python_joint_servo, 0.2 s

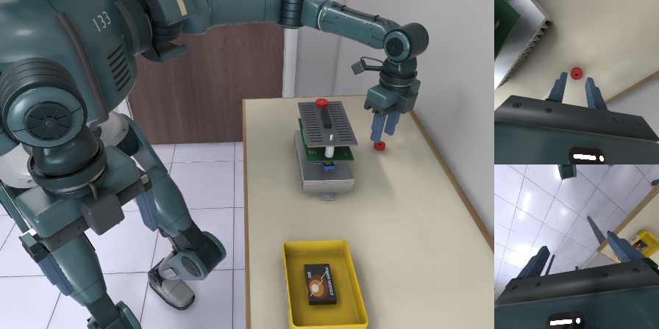R joints 109 42 -92 114 -73 94 -108, 391 -144 946, 0 0 -100, 0 100 0, 110. L joints 64 70 -62 84 82 -92 -1, 463 469 806, 0 -1 -100, 22 97 -1, 35. Torso joints 275. Base. Camera 710 -232 1325, -52 54 -66, 74 67 -3
right.servo_j([1.899, 0.740, -1.608, 1.991, -1.274, 1.636, -1.886])
right.gripper.move(0.110)
left.servo_j([1.121, 1.220, -1.090, 1.470, 1.425, -1.606, -0.014])
left.gripper.move(0.035)
torso.move(0.275)
base.move(0.000, 0.000, 0.000)

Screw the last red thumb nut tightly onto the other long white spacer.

left.servo_j([1.108, 1.222, -1.094, 1.477, 1.414, -1.587, 0.007])
